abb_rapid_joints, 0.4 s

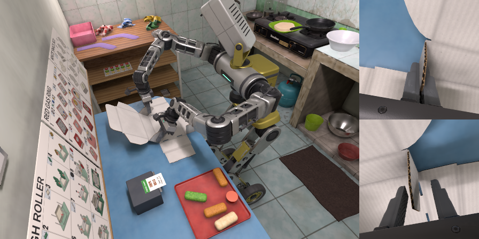R joints 112 34 -119 89 109 -75 48, 494 -180 55, 0 0 -100, 0 -100 0, 36. L joints 98 23 -105 107 -123 75 -87, 505 45 40, 58 0 -81, 0 -100 0, 2. Torso joints 310. Base. Camera 598 783 832, -20 -70 -68, -93 36 -9
T_ROB_R: MoveAbsJ [111.9,34.2,-118.5,89.0,108.7,-75.4,47.9], vmax, fine, tool0;
T_ROB_R: g_MoveTo 36.0;
T_ROB_L: MoveAbsJ [98.0,22.9,-105.3,107.3,-123.2,74.8,-87.2], vmax, fine, tool0;
T_ROB_L: g_MoveTo 2.3;
Set_torso [309.9];
Set_base [0.0,0.0,0.0];

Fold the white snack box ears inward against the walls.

T_ROB_R: MoveAbsJ [111.3,33.5,-118.1,87.3,109.7,-76.5,46.4], vmax, fine, tool0;
T_ROB_R: g_MoveTo 0.0;
T_ROB_L: MoveAbsJ [97.9,22.9,-105.4,107.4,-123.7,74.8,-86.8], vmax, fine, tool0;
T_ROB_L: g_MoveTo 0.0;
